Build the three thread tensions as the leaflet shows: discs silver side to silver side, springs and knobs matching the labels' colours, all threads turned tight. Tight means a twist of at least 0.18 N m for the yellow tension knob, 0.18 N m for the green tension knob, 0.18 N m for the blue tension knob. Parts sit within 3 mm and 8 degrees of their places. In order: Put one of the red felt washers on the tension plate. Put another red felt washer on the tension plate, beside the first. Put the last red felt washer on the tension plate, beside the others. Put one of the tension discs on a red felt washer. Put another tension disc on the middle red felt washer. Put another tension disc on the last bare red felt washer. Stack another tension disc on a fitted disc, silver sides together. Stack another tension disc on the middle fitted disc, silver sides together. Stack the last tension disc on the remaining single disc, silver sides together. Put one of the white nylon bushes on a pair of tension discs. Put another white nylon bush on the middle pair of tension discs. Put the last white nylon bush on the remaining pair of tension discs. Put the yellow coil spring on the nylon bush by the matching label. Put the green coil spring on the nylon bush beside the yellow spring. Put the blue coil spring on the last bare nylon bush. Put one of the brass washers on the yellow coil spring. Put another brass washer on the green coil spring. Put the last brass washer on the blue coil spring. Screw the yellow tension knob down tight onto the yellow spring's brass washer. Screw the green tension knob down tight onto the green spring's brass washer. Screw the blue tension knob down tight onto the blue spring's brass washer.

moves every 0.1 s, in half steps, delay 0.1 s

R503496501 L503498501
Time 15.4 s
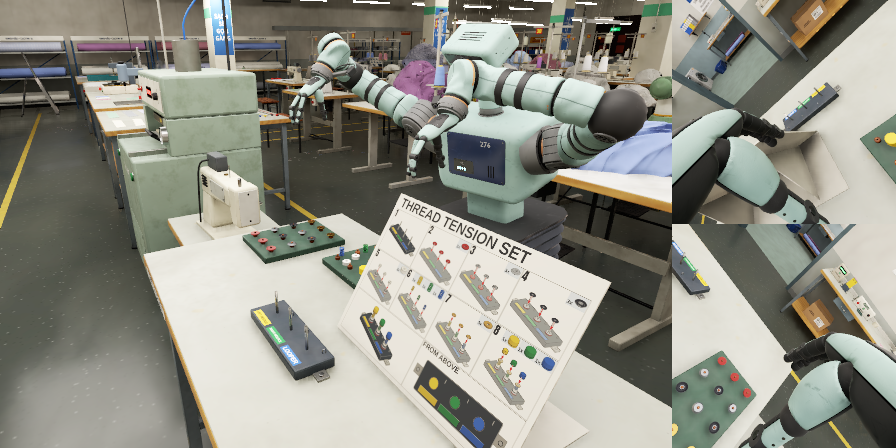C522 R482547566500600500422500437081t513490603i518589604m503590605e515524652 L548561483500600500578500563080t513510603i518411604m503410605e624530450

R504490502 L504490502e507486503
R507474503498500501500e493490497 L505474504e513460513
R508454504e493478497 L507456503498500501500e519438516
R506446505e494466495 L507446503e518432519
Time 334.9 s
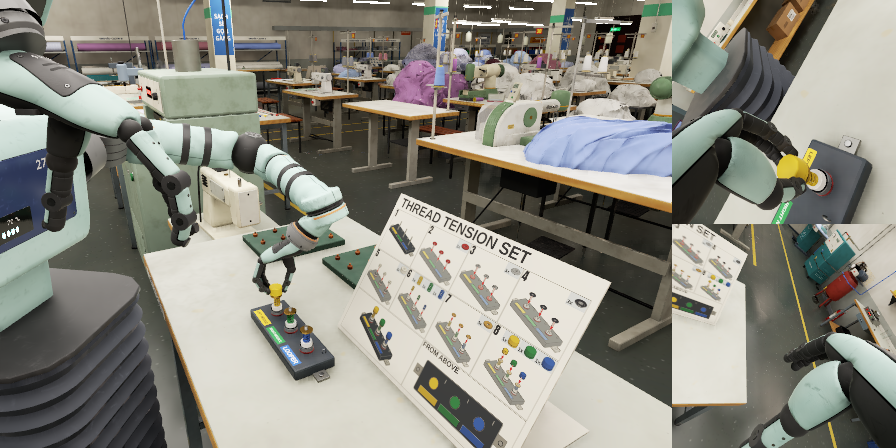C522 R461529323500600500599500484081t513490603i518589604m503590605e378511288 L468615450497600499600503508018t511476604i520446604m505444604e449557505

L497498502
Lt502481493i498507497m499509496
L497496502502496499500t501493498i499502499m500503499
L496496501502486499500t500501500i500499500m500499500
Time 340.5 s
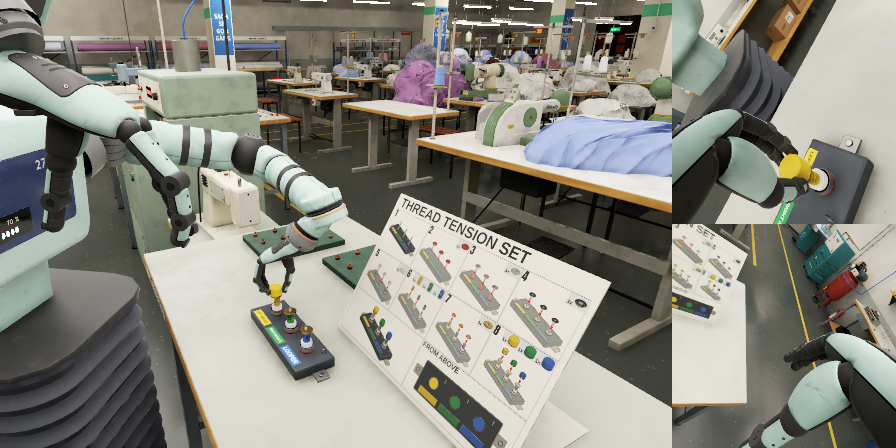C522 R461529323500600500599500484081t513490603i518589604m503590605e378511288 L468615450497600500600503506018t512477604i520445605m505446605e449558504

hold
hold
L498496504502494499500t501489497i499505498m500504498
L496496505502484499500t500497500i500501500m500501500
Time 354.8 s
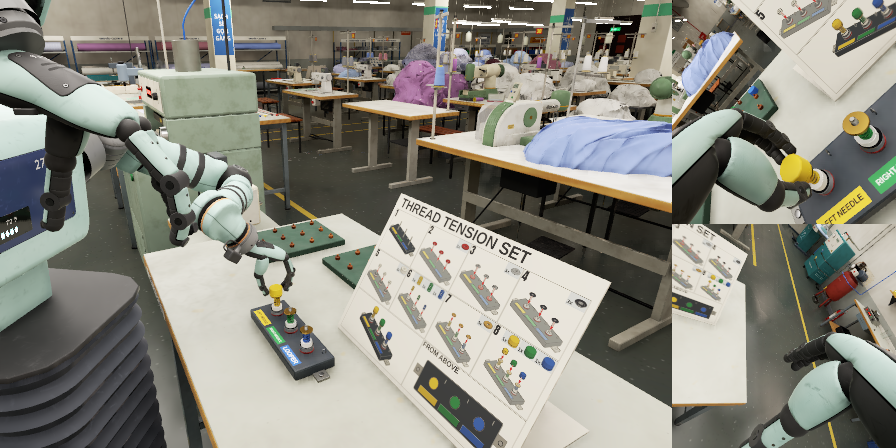C522 R460529323500600500599500484081t513490603i518589604m503590605e378511288 L468615450502600501414503450028t513481604i520441605m505440605e437577512

L498498501500510500500
L497498502500520500500i500505500m500504500
L497498502500536500500t500494498
L497498502500564500500t502480494i499510497m500507497
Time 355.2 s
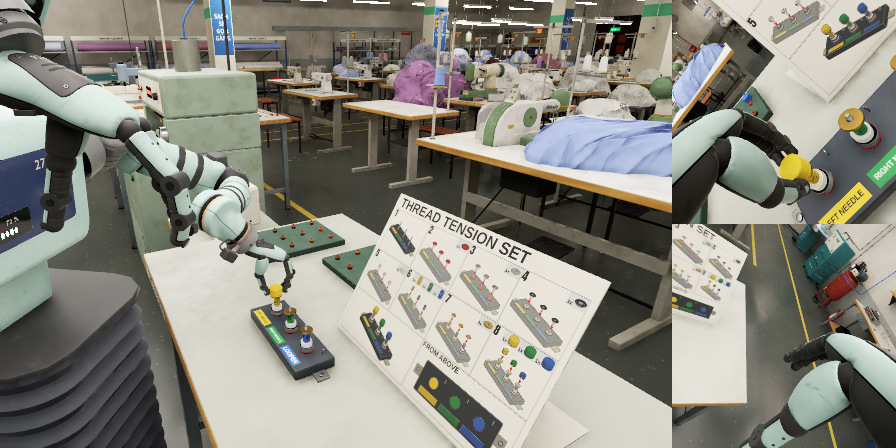C522 R461529323500600500599500484081t513490603i518589604m503590605e378511288 L468615450502600501407502464021t513478604i520444606m505444605e433579515

L498498501500588500500t503468486i498517494m500513494
L498496501499602498500t503469485i497518493m500514493
L498496501497604499500t503469486m500515494
L498496501498604501500t503472488m499514494
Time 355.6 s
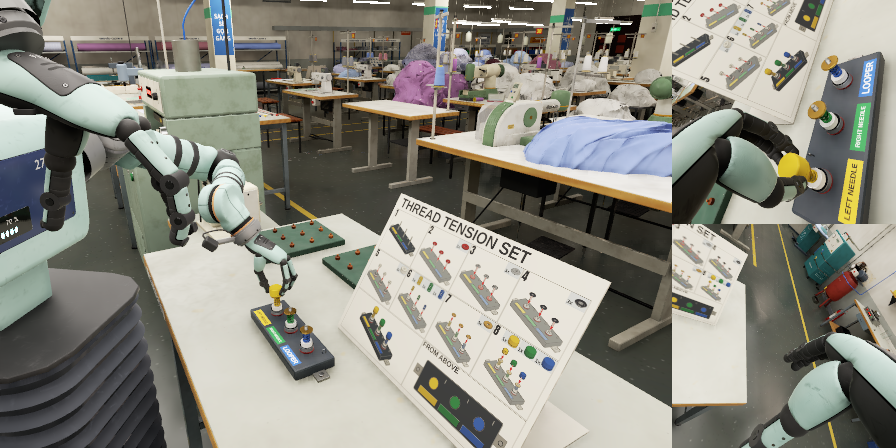C522 R460529323500600500599500484081t513490603i518589604m503590605e378511288 L468615450502600500406502535017t513475604i521445605m505445604e425567530

L497496502498604501500t503474490i497515495m499513495
L497496502498600501500t503478492i498512496m500511496
L499496503497598499500t503483494i498510497m501508497
L499496503497598499500t503486496i498509498m501507498
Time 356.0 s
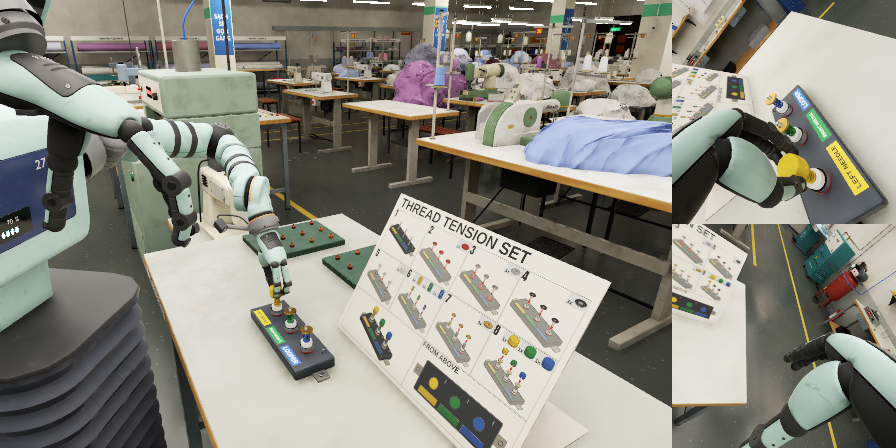C522 R461529323500600500599500484081t513490603i518589604m503590605e378511288 L468615450501600499457502590018t512475604i521445605m505444605e425554535

L499496503500598500500t503488497i498508498m500506498
L498496501498600501500t502489497m500507498
L497496499499602503500t501490497i498509497
L497496499500604500500
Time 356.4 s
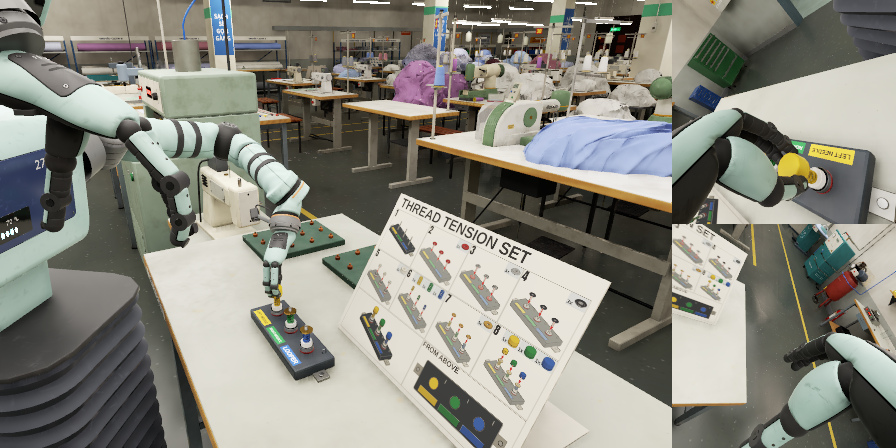C522 R461529323500600500599500484081t513490603i518589604m503590605e378511288 L468615450499600498531502595019t513476604i520444606m505444605e433557527

L496496501500602500500t501489497
L496496501500602500500t502485495i498510497m500508497
L497496502502598499500t503482494i498511497m500509496
L497496502503562501500t503481493
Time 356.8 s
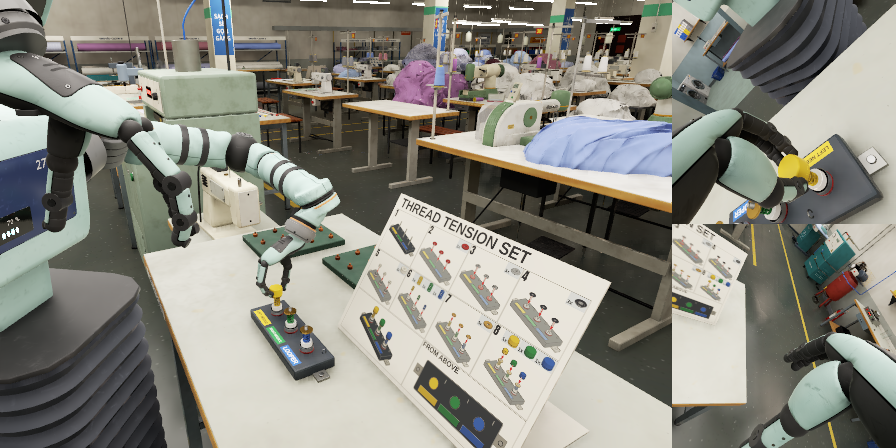C522 R461529323500600500599500484081t513490603i518589604m503590605e378511288 L468615450498600497589503546019t513476604i520445605m504445605e444559513

L497496502503522501500
L497496502
Lt502480494
Lt501484495i499509497m500507497
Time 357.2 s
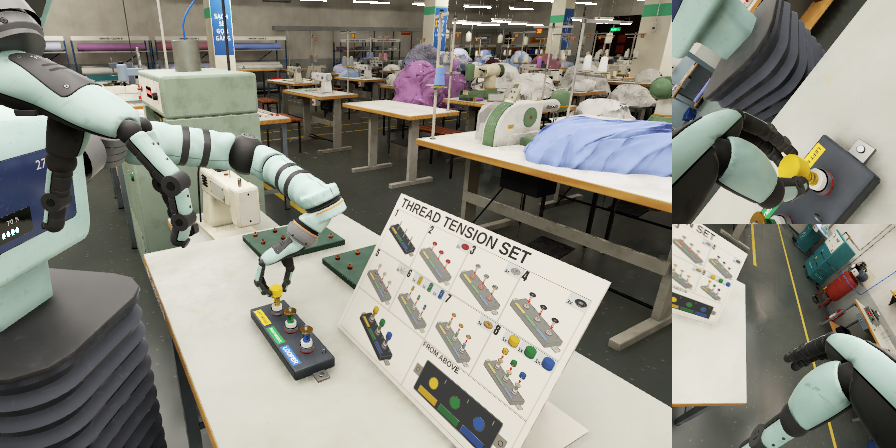C522 R461529323500600500599500484081t513490603i518589604m503590605e378511288 L468615450497600498593503537018t513476604i520445605m504445605e446559510

Lt500494498i500503499m500503499
Lt500501500i500499500m500499500
Lt500501500
Lt500501500i499498500m500498500
Lt500501500i500497500m500498500
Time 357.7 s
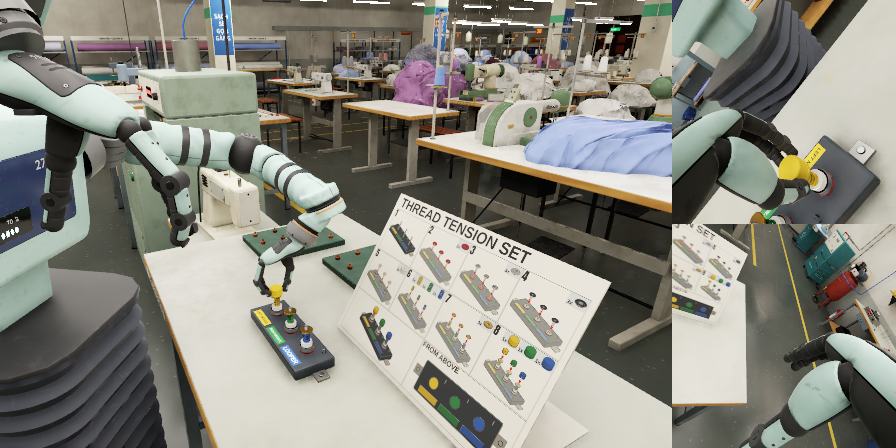C522 R460529323500600500599500484081t513490603i518589604m503590605e378511288 L468615450497600499593503537023t513479604i520444605m504444605e446559511

Lt501502500m500498500
hold
Lt500501500i500499500
L498498501500496500500m501499500
L498498501500490500500
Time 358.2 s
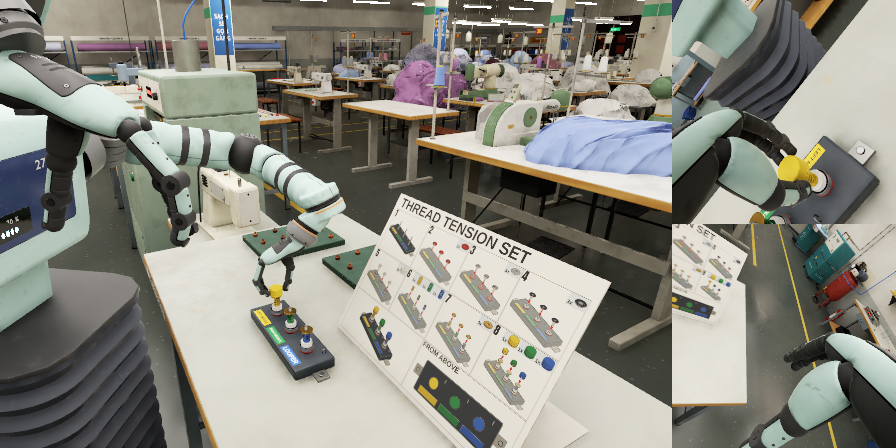C522 R461529323500600500599500484081t513490603i518589604m503590605e378511288 L468615450497600499593503538027t513481604i520441605m504442605e446559511

L498496501500460500500
L498496501499428498500
L498498504499414498500
L498498504500410500500
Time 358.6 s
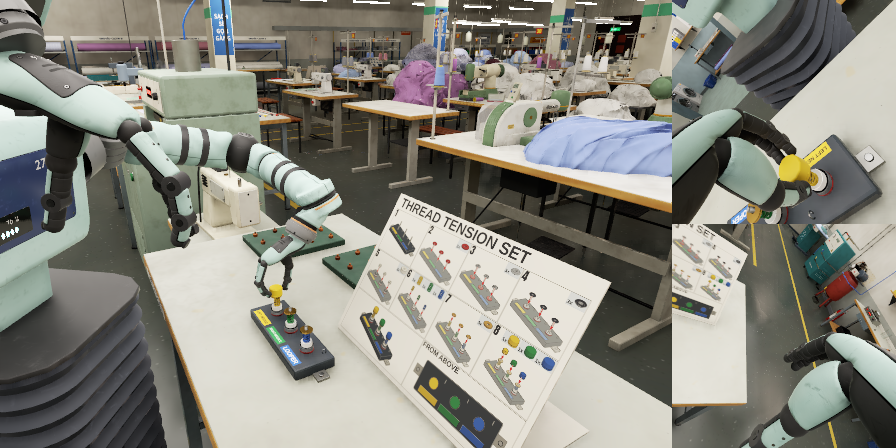C522 R461529323500600500599500484081t513490603i518589604m503590605e378511288 L468615450498600499572502569027t513481604i520441605m505441605e439559520

L497498502498410501500
L498498501497408499500e453480552
L498498501499408498500
L498498501499410498500
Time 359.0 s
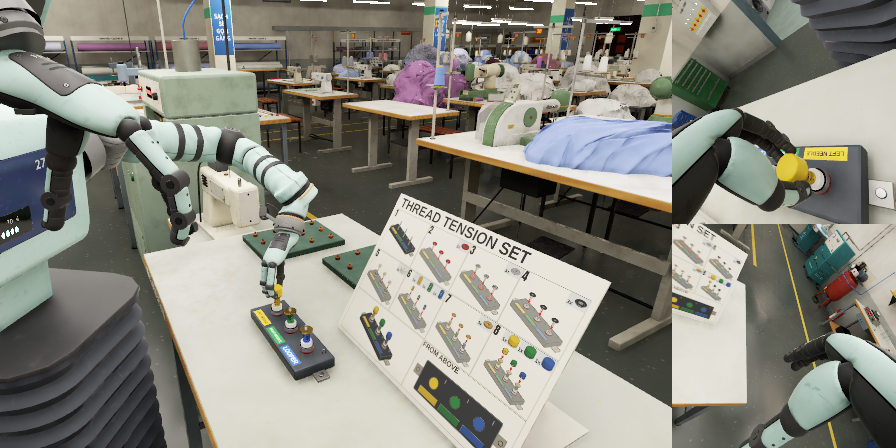C522 R460529323500600500599500484081t513490603i518589604m503590605e378510288 L468615451500600498512502599027t513481604i520441605m505441605e429555531

L496498501499410498500
L496498501497416499500
L497496499497446499500
L499496498497478499500
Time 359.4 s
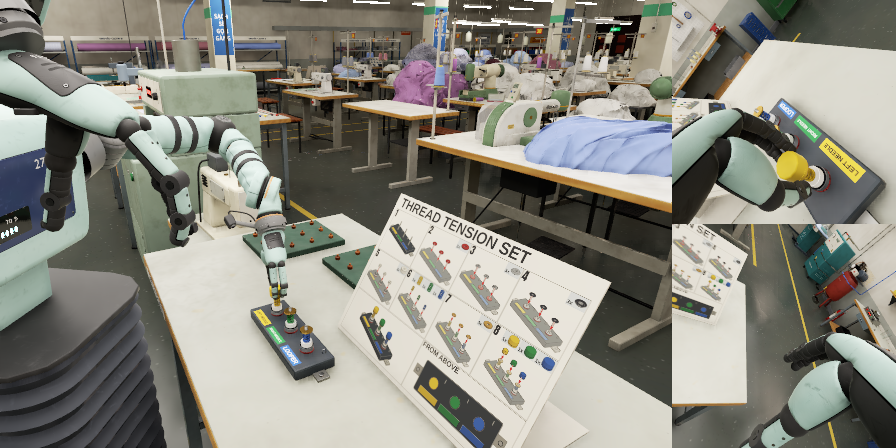C522 R460529323500600500599500484081t513490603i518589604m503590605e378510288 L468616451501600498451502587028t513481604i520440606m505440605e425552535

hold
hold
Lt500498500i500503500m500502500
Lt500495500i500505500m500504500
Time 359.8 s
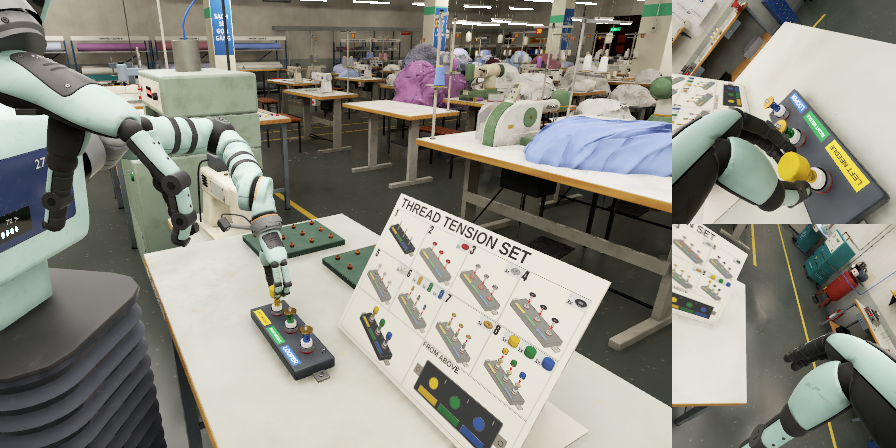C522 R461529323500600500599500484081t513490603i518589604m503590605e378510288 L468615451501600498447503585027t513481604i520441605m505441605e424553535

Li500505500m500504500
Lt499496500i500501500m500504500
Lt500497499i500504499m500502499
Lt501482494i499511497m500508497
Lt503470487i498518494m499514494
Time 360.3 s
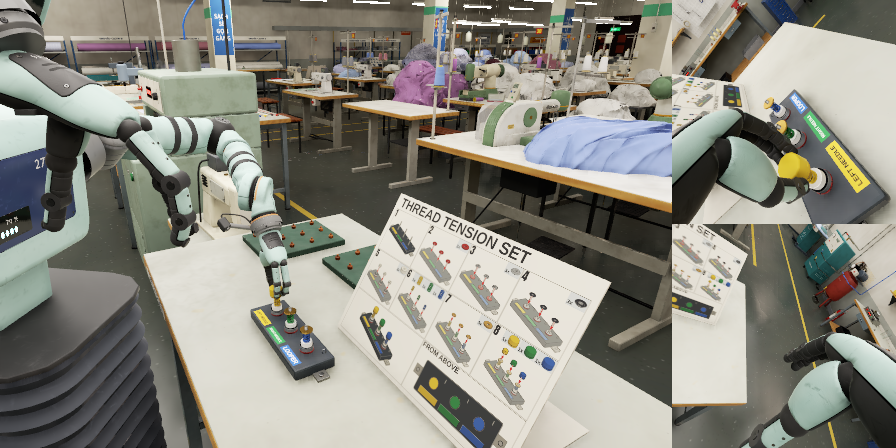C522 R461529323500600500599500484081t513490603i518589604m503590605e378510288 L468615450501600498447503585020t513477604i520443606m505444605e424553535

Lt504466483i497521492m499517492
hold
Lt505466483i496521492
hold
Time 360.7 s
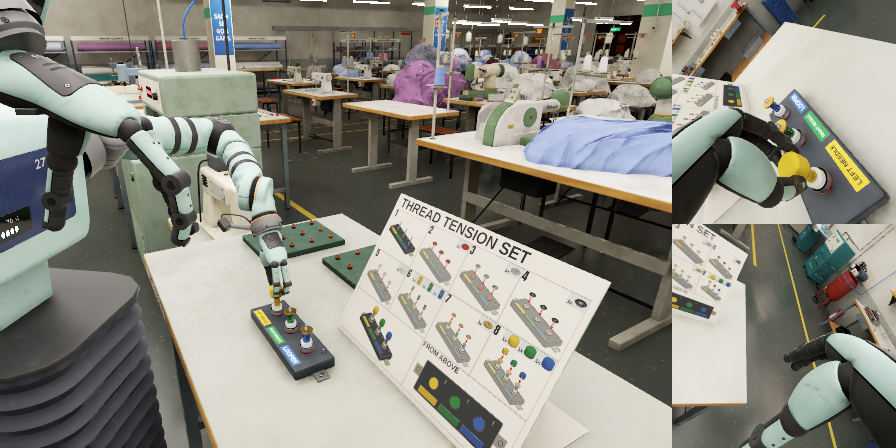C522 R461529323500600500599500484081t513490603i518589604m503590605e378510288 L468616451501600497447503585016t512474604i522444606m504446604e424553535

Lm500516492
L496496501502502499500
L496496501502520499500
L497496502500538500500t506467482i495522491
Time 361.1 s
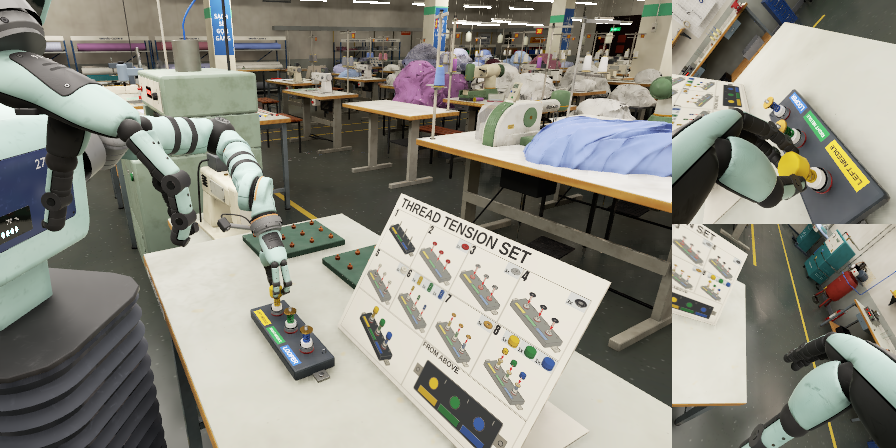C522 R461529323500600500599500484081t513490603i518589604m503590605e378510288 L468616451501600498449502586016t512474604i521444606m503446604e425552535

L498496501500546500500
L498496501500546500500
L498496501500530500500
hold
